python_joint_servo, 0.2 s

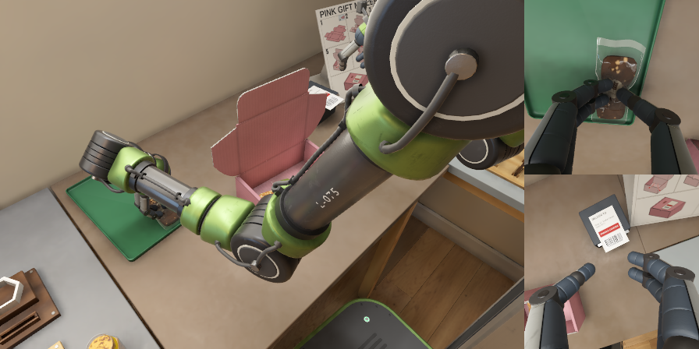R joints 11 3 132 42 -106 103, 506 -229 237, 41 -8 -91, -17 -98 0, 42, tips 0 -30 145, 12 29 146, -12 29 146. L joints 23 16 82 40 -101 83, 552 340 28, 5 1 -100, 17 -98 0, 6, tips 0 15 144, 12 -7 146, -12 -10 146. Torso joints 674. Base. Camera -15 476 692, 55 -43 -72, -61 -79 1
right.servo_j([0.188, 0.053, 2.310, 0.734, -1.850, 1.798])
right.gripper.move(0.042)
right.move_thumb(0.000, -0.030, 0.145)
right.move_index(0.012, 0.029, 0.146)
right.move_middle(-0.012, 0.029, 0.146)
left.servo_j([0.395, 0.275, 1.425, 0.705, -1.769, 1.450])
left.gripper.move(0.006)
left.move_thumb(0.000, 0.015, 0.144)
left.move_index(0.012, -0.007, 0.146)
left.move_middle(-0.012, -0.010, 0.146)
torso.move(0.674)
base.move(0.000, 0.000, 0.000)

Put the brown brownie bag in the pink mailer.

right.servo_j([0.188, 0.051, 2.313, 0.735, -1.850, 1.798])
right.gripper.move(0.043)
right.move_index(0.012, 0.029, 0.147)
left.servo_j([0.396, 0.286, 1.556, 0.730, -1.874, 1.544])
left.gripper.move(0.002)
left.move_thumb(0.000, 0.014, 0.144)
left.move_index(0.012, -0.005, 0.145)
left.move_middle(-0.012, -0.008, 0.145)
